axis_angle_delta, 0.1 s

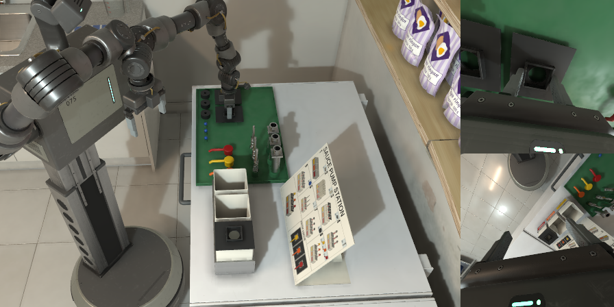R 313 48 542, 0 0 -100, 0 100 0, 110. L 157 674 31, 0 0 -100, 62 -79 0, 53. Base. Camera 1050 -587 1434, -39 55 -74, 82 58 0

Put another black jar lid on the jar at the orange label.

right position: 0.0 0.0 0.0
left position: 0.1 -0.2 0.6; gripper: 4.7
base: 0.0 0.0 0.0
